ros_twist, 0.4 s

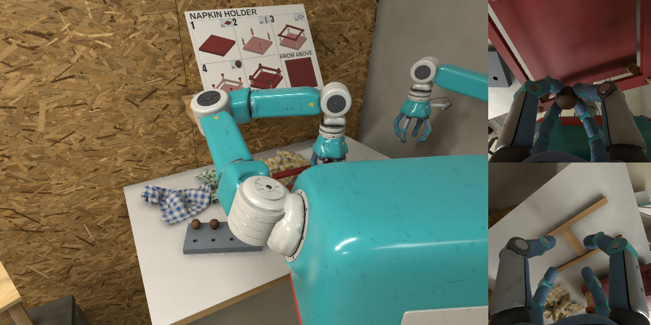R 520 -256 173, 0 0 -100, -58 82 0, 51, tips 0 -32 123, 32 0 123, 0 32 123, -32 0 123. L 301 78 169, -1 0 -100, 69 -72 -1, 19, tips 0 15 121, 19 0 122, 0 -18 123, -14 0 121. Base. Camera -369 307 603, 87 -2 -49, -4 -100 -4

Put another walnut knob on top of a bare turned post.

right_twist: {linear: {x: 0.000, y: 0.000, z: 0.000}, angular: {x: 0.00, y: 0.00, z: 0.00}}
right_gripper: {position: 0.050}
right_thumb: {thumb_x: 0.000, thumb_y: 0.000, thumb_z: 0.000}
right_index: {index_x: 0.000, index_y: 0.000, index_z: 0.000}
right_middle: {middle_x: 0.000, middle_y: 0.000, middle_z: 0.000}
right_ring: {ring_x: 0.000, ring_y: 0.000, ring_z: 0.000}
left_twist: {linear: {x: -0.016, y: -0.192, z: 0.000}, angular: {x: 0.00, y: 0.00, z: 0.00}}
left_gripper: {position: 0.004}
left_thumb: {thumb_x: 0.000, thumb_y: 0.003, thumb_z: 0.001}
left_index: {index_x: 0.000, index_y: -0.003, index_z: 0.000}
left_middle: {middle_x: 0.000, middle_y: 0.000, middle_z: 0.000}
left_ring: {ring_x: -0.003, ring_y: 0.000, ring_z: 0.000}
cmd_vel: {linear: {x: 0.000, y: 0.000}, angular: {z: 0.000}}
